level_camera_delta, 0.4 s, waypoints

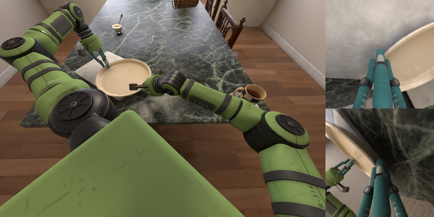R -95 406 362, -58 65 50, 49 76 -42, 9. L -319 402 527, 24 96 -16, 90 -15 41, 18. Camera 453, 0 86 52, 100 0 0

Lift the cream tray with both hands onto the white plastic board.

R499517500500500500491 L501518499501503501482
